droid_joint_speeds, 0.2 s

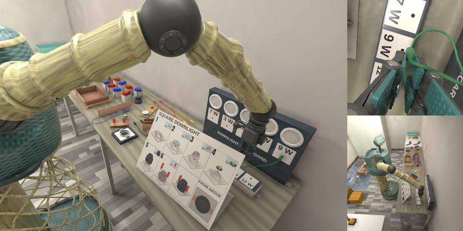R joints 128 38 6 78 -34 -51 -100, 806 -574 138, -1 4 -100, 100 9 0, 11. Torso joints 680. Base. Camera 203 -853 685, 51 68 -53, 81 -58 4

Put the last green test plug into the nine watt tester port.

[-0.24, 0.04, 0.05, -0.11, 0.01, 0.12, -0.07, 1.00, 0.001, 0.000, 0.000, 0.00]
